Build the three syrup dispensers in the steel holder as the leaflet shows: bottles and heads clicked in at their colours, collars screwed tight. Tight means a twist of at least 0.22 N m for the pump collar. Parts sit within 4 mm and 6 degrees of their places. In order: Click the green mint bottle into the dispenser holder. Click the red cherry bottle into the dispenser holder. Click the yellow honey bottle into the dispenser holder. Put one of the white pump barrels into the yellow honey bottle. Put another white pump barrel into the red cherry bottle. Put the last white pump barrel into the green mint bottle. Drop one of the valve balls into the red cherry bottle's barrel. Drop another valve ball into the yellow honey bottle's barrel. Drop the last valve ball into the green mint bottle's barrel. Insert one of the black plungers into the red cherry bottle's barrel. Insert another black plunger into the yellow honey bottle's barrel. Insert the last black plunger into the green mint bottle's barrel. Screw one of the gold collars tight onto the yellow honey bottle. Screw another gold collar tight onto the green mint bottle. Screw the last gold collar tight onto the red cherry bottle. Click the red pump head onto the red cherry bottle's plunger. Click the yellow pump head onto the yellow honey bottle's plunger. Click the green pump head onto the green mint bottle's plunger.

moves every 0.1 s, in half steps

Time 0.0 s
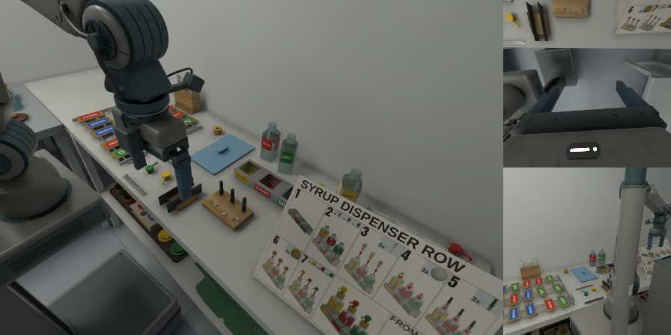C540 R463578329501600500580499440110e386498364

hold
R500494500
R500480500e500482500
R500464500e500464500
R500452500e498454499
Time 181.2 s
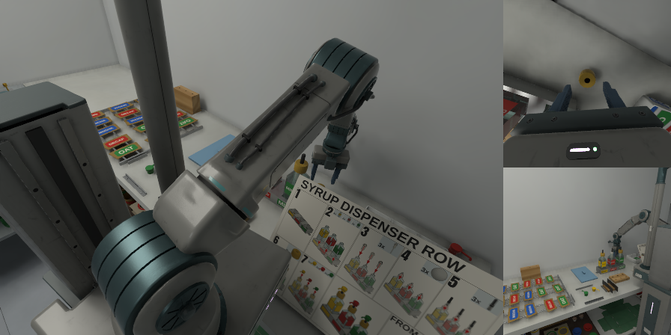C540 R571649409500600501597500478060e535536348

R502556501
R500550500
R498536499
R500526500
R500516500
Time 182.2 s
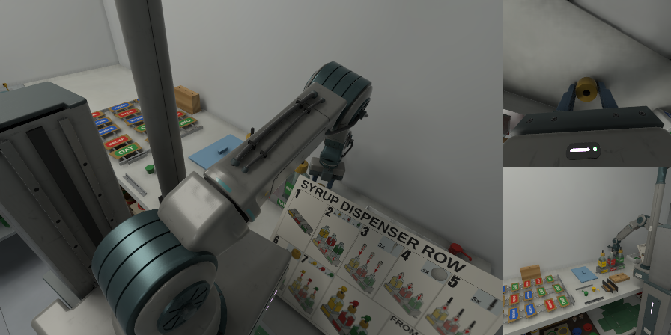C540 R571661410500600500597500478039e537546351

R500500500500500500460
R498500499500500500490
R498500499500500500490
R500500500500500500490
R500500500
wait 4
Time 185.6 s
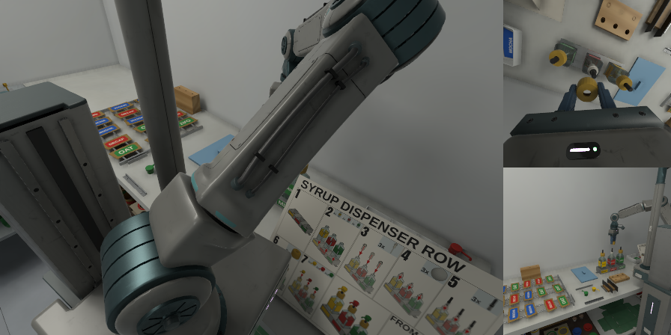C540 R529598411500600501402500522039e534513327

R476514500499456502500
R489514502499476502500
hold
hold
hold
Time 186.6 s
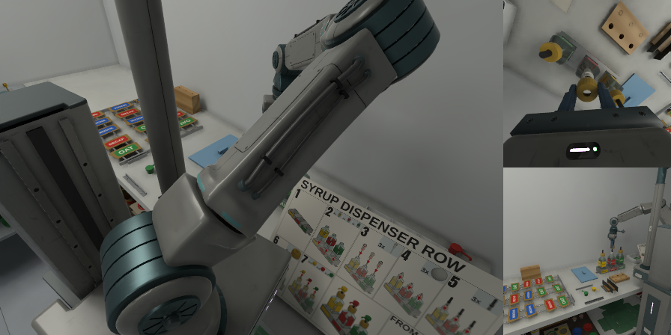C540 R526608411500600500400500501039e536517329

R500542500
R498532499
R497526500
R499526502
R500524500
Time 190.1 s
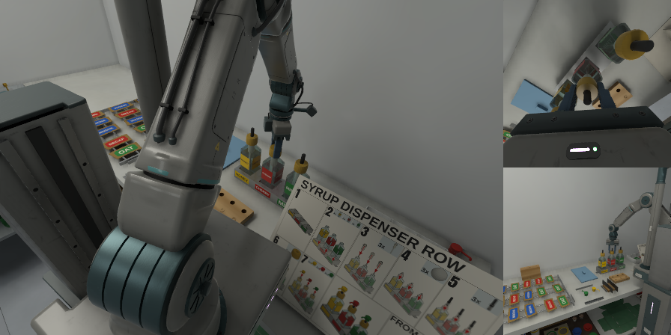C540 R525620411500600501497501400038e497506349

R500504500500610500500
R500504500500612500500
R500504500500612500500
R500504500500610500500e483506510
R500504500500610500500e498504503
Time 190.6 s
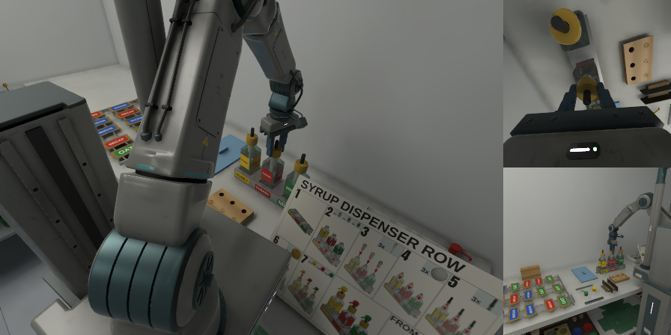C540 R525620411500600500413500450038e489507352

R500504500500612500500e500502500
R500504500500612500500e499502502
R500504500500604500500e500502503
R500504500500564500500
R500504500500524500500
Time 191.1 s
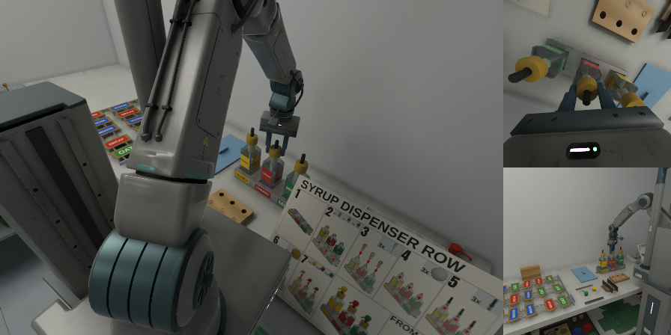C540 R525620411500600501404500528038e489507352

hold
hold
R500504500500500500516
hold
hold
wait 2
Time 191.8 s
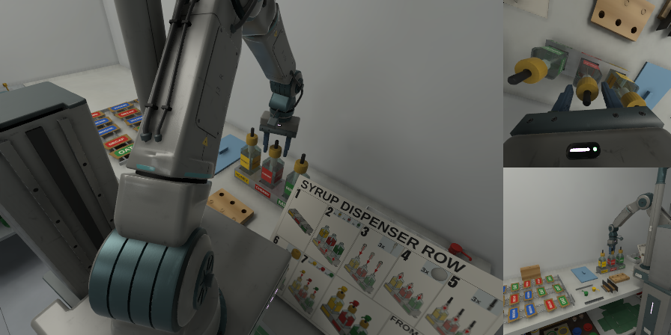C540 R526621411500600500404500529054e489507353

hold
R498498499501490498500
R498496499501452498500
R500496500500412500500
R503498500500392500500
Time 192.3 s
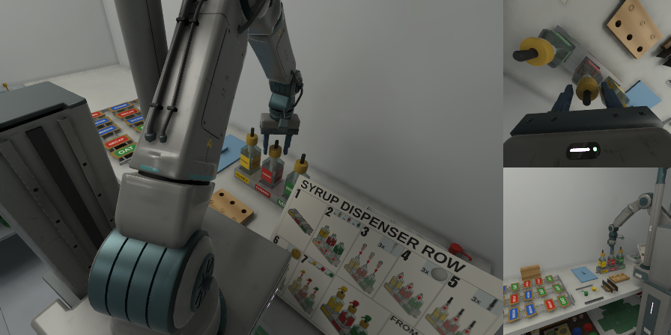C540 R526620411500600501401501485054e492507351

R501500498500388500500
R498500499500388500500
R500500500500388500500
R500500500500388500500
R500500500500388500500
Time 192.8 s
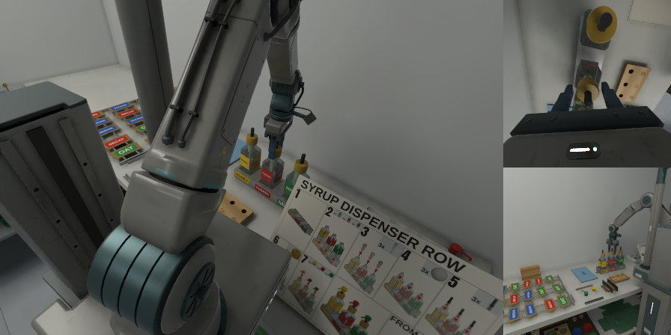C540 R526620411501600501463501407054e501506347

R498500499500386500500
R500500500500388500500
R501500498500388500500
R500498500500388500500
R498498499500388500500
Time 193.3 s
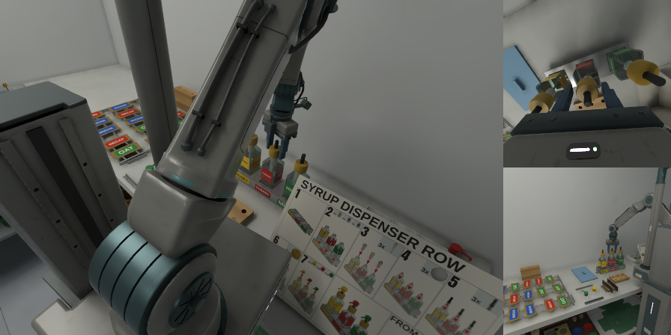C540 R526620411500600501562501422054e511507343

R500500500500388500500
R500502500500388500500
R500500500500388500500
R500498497500388500500
R501500498500388500500
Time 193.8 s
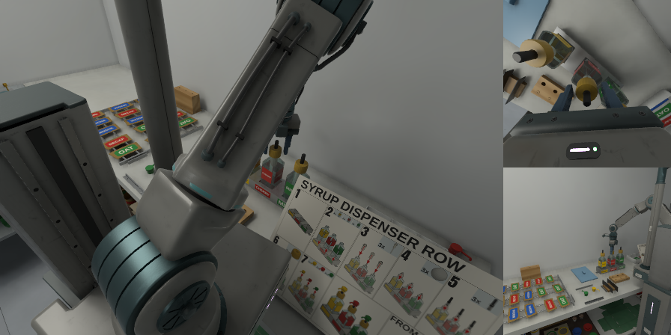C540 R526620411500600501599500515054e520510339

R500502500500388500500
R499500502501388498500
R498500499501388498500
R500500497500388500500
R501500498500386500500
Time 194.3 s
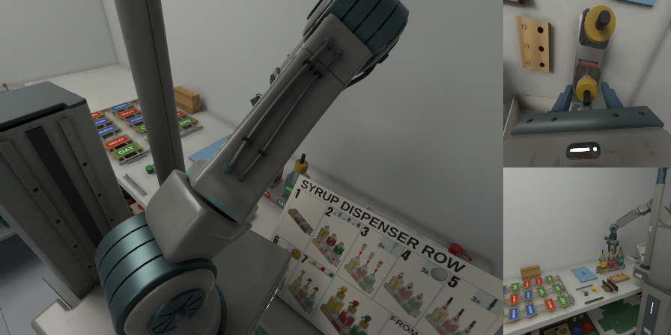C540 R526620411500600501537499593054e530515336

R500500500500386500500e539530486
R498500499500388500500
R500500500500388500500
R500500500500388500500
R500500500500388500500
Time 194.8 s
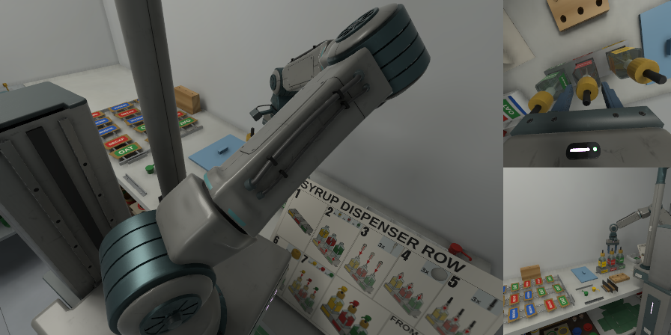C540 R526620411500600500438500578054e539523333

R500500500500388500500
R500500500500388500500
R498500499500388500500
R500500500500396500500e526532491
R500500500500434500500
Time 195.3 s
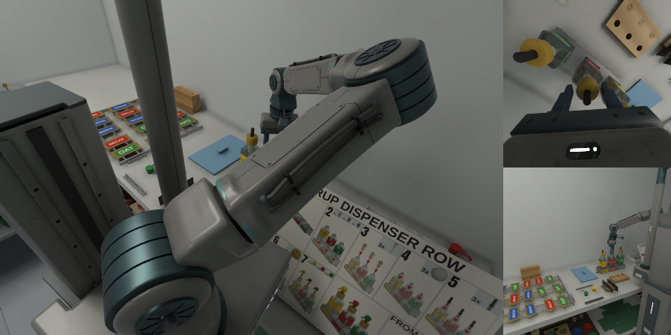C540 R526620411500600500400500491054e546531331

R501500498500476500477
hold
hold
hold
R500500500500508500500
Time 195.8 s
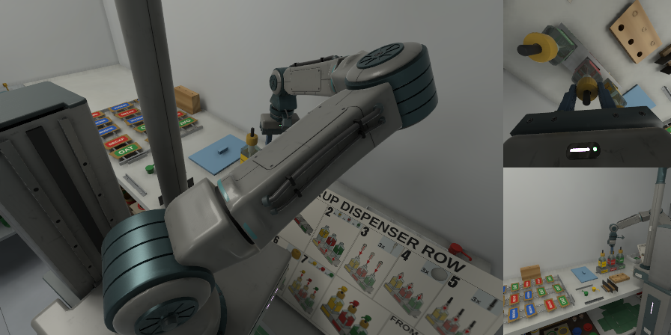C540 R526620411500600500401500488039e547532331

R500502500500546500500
R500502500500588500490
R500502500500610500500
R500502500500612500500
R500502500500612500500e475474507
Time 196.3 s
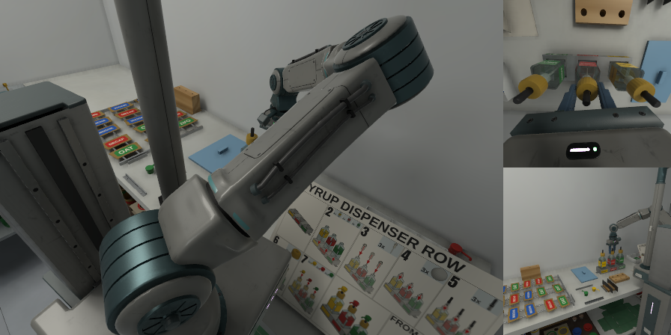C540 R526621411500600500425500566039e542526332

R500502500500614500500
R500502500500614500500
R500502500500612500500
R500502500500612500500
R500502500500612500500
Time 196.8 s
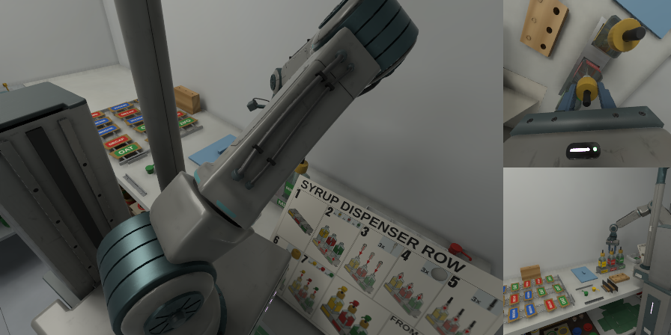C540 R526621411500600500520500598039e534519335

R499502502500612500500
R499502502501614498500
R499502502500614500500
R502502501500612500500
R502502501501612498500
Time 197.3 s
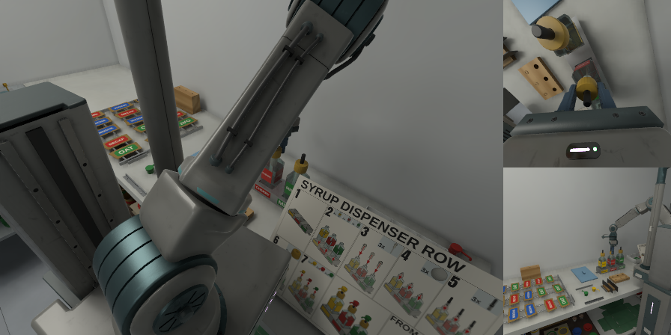C540 R526621411500600501595500532039e524512338

R502502501501612498500e469484512
R502502501501612498500
R502502501500612500500
R502502501500612500500
R500502500501614498500
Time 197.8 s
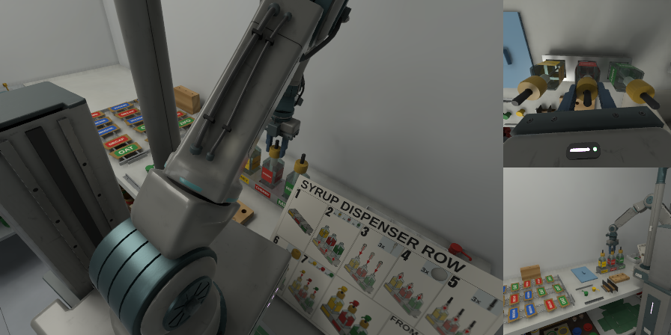C540 R526621411500600501575501434039e515509342

R500502500501614498500
R500502500500612500500
R502502501500612500500
R500502500500612500500
R500502500500612500500
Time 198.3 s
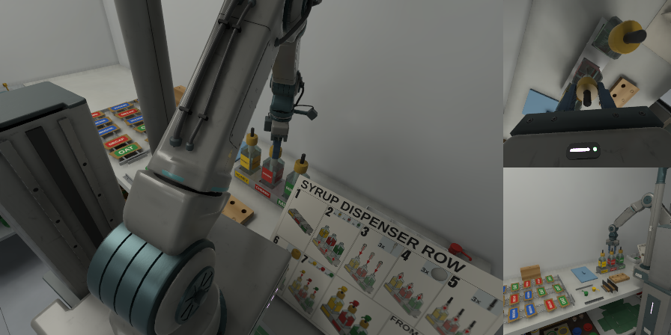C540 R526621411500600501480501402039e505507346

R500502500500612500500
R500502500500612500500
R500504500500612500500
R500504500500612500500
R500502500500614500500
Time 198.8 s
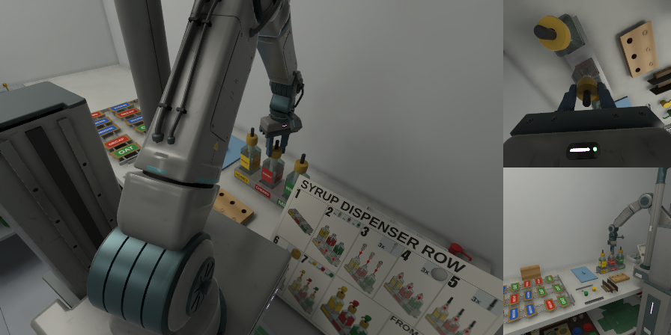C540 R526621411500600501405500468039e496507350

R500502500500614500500
R500504500500606500500
R500502500500568500500
R500502500500528500500
R501502498500506500490
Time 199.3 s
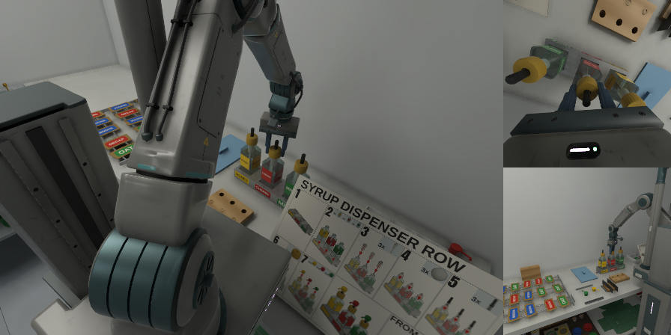C540 R525621411500600501404500528038e490507352

R501502498500502500490
R501502498500502500490
hold
hold
hold
R501502498500502500516
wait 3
